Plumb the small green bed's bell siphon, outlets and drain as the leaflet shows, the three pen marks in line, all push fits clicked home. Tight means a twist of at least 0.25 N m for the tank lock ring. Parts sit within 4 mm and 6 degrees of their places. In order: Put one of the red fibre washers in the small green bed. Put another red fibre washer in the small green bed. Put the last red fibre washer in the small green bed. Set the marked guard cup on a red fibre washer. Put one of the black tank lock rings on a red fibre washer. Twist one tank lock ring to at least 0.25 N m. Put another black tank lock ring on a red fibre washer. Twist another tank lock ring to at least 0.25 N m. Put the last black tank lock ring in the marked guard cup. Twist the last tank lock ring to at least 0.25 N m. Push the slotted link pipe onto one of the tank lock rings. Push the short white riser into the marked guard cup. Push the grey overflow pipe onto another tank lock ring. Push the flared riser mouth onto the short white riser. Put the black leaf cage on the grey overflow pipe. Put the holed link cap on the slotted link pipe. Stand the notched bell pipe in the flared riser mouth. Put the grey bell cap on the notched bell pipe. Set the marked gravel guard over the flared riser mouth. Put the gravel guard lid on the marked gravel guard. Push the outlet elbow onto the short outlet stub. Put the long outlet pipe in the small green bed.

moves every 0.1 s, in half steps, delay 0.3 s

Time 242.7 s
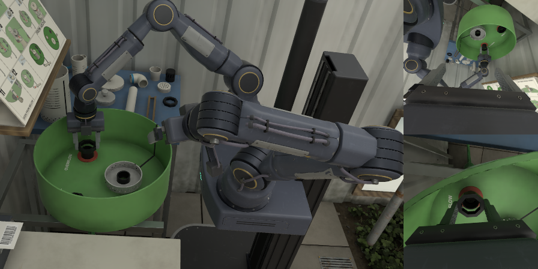C539 R439734510500600500597500523055e489629549 L507644429474573563408500461110e600616396

R501498502500498500500
R501504502500486500500
R499512502500474500500
R499514502500466500500
R501512502500464500500
R502510501500462500500
R503512503500458500500
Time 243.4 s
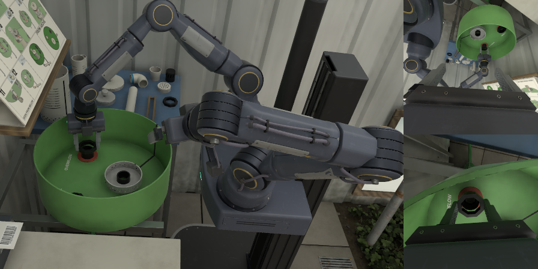C539 R439735511500600500594500535055e488631550 L507644429474573563408500461110e600616396

R501506502500434500500
R501502502500406500500
R501500502500392500500
R501498502500396500500
R503500503500436500500
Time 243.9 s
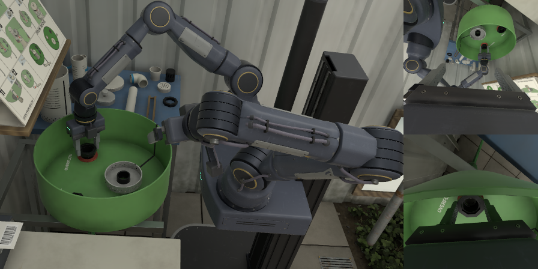C539 R439738510500600501566500575055e486634553 L507644429474573563408500461110e600616396

R501502502
R501508502500502500500
R501510502
R501508502
hold
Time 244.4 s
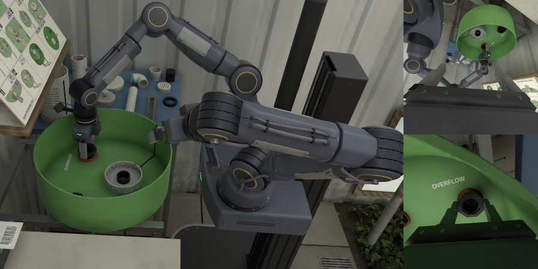C539 R438739510500600500514500599055e485637557 L508644429474573563408500461110e600616396

hold
R501502502500544500500
R501502502500588500500
R501502502500608500500
R501500502500608500500
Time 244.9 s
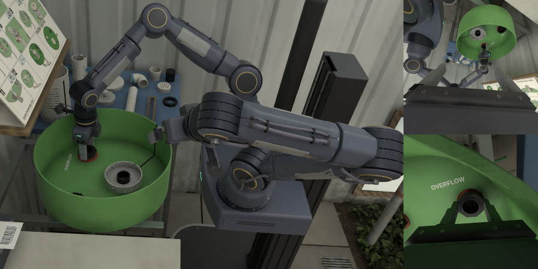C539 R438740510500600500525500597055e485637556 L508644429474573563408500461110e600616396

R501500502500610500500
R501500502500608500500
R501500502500608500500
R501500502500606500500
R501500502500608500500
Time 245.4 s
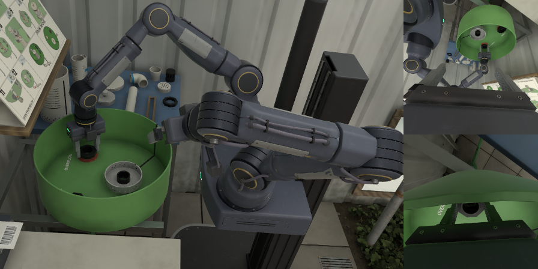C539 R439740510500600500591500541055e487632549 L507644429474573563408500461110e600616396

R501500502500606500500
R501500502500606500500
R501500502500606500500
R501500502500604500500
R501500502500606500500
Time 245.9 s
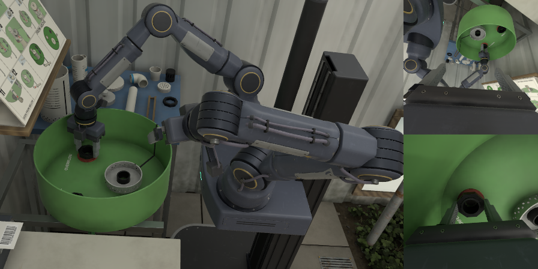C539 R439740510500600500584500446055e489629540 L508644429474573563408500461110e600616396

R501500502500606500500
R501500502500608500500
R501500502500606500500
R501498502500606500500
R501498502500604500500
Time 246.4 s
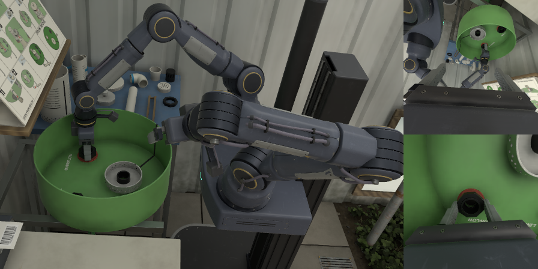C539 R439740510500600500493500400055e492627531 L508644429474573563408500461110e600616396

R501498504500604500500
R501498504500608500500
R501498504500606500500
R501498504500608500500
R501498504500598500500
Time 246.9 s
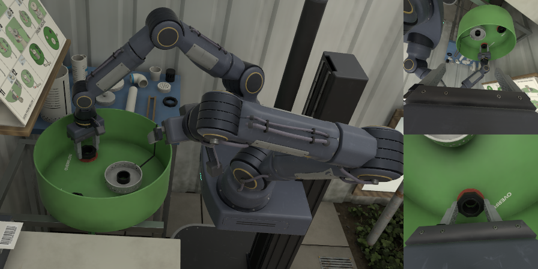C539 R439740510500600500414500450055e495627521 L507644429474573563408500461110e600616396

R501498504500560500500
R501498504500524500500
hold
hold
R501498504500498500515
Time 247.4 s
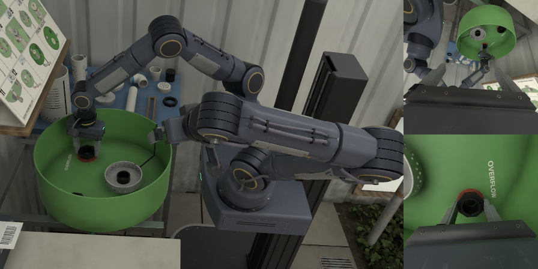C539 R439740510500600500401500515055e497629514 L508644429474573563408500461110e600616396

hold
hold
hold
R502498499500492500500
R502498499500456500500
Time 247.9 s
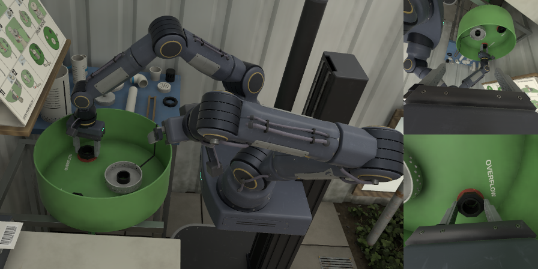C539 R438740511500600500401500516070e497629515 L507644430474573563408500461110e600616396

R502498501500416500500
R501498502500396500500
R501500502500392500500
R502498501499394502500
R502498501500394500500
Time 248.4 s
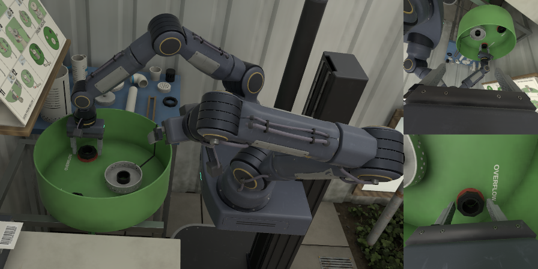C539 R438740510500600500406500465070e495628519 L507644429474573563408500461110e600616396

R501498502500396500500
R501500502500396500500
R504500501500396500500
R502498501500396500500
R501498502500394500500
